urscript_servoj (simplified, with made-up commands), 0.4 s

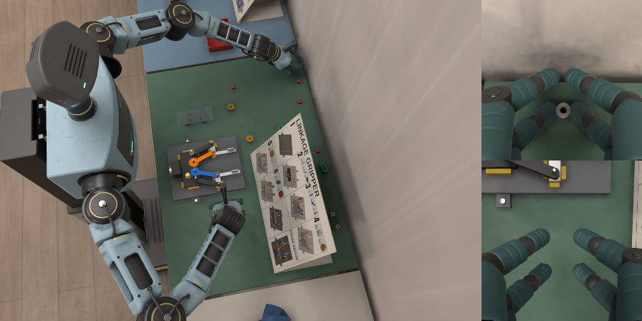R joints 81 76 -109 127 -92 51 -134, 342 -190 110, -1 41 -91, 100 1 0, 20, tips 19 -18 131, 19 18 131, -19 18 131, -19 -18 131. L joints 65 33 -101 43 -117 16 -52, 705 343 27, 71 1 -71, 1 -100 0, 3, tips 19 10 131, 19 -10 131, -19 -12 131, -19 15 132. Torso joints 782. Base. Camera 346 -531 1371, 5 36 -93, 98 -18 -2
right: servoj([1.4146, 1.3200, -1.9013, 2.2206, -1.6011, 0.8971, -2.3418])
right: rq_move(210)
right: set_thumb([0.019, -0.018, 0.131])
right: set_index([0.019, 0.018, 0.131])
right: set_middle([-0.019, 0.018, 0.131])
right: set_ring([-0.019, -0.018, 0.131])
left: servoj([1.1388, 0.5839, -1.7683, 0.7558, -2.0487, 0.2707, -0.9046])
left: rq_move(247)
left: set_thumb([0.019, 0.010, 0.131])
left: set_index([0.019, -0.010, 0.131])
left: set_middle([-0.019, -0.012, 0.131])
left: set_ring([-0.019, 0.015, 0.132])
set_torso([0.782])
set_base([0.000, 0.000, 0.0000])

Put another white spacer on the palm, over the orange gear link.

right: servoj([1.4152, 1.3244, -1.9015, 2.2255, -1.6029, 0.8974, -2.3411])
right: rq_move(211)
right: set_thumb([0.019, -0.017, 0.131])
right: set_middle([-0.019, 0.019, 0.131])
left: servoj([1.1878, 0.6678, -1.7513, 0.9028, -2.1534, 0.3470, -0.8159])
left: rq_move(243)
left: set_thumb([0.019, 0.011, 0.131])
left: set_middle([-0.019, -0.010, 0.131])
left: set_ring([-0.019, 0.006, 0.130])
set_base([0.000, 0.000, 0.0003])
